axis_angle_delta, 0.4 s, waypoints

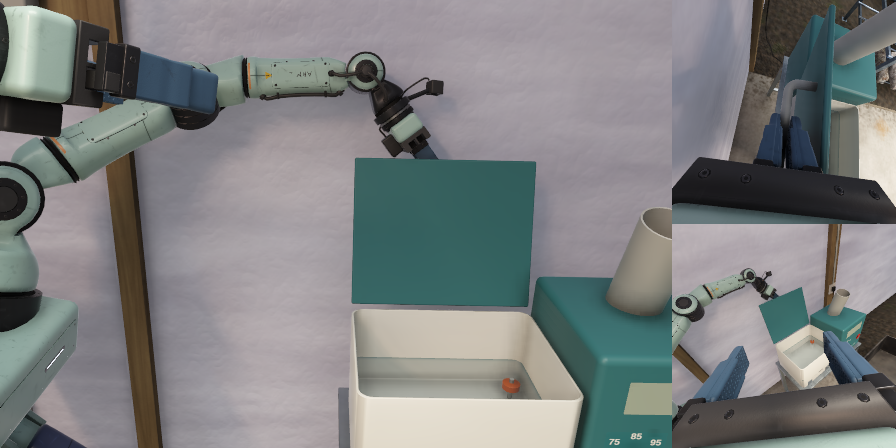R 280 -209 1152, 55 80 -26, 83 -56 3, 94. L 611 327 943, 62 -15 -77, -1 -98 19, 12. Camera 417 -658 1207, 1 94 -34, 100 0 2

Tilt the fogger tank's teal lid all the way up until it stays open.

right position: -0.1 0.0 0.0
left position: -0.3 0.3 -0.2; rotation: 0.50 0.74 0.46 0.9; gripper: 2.7
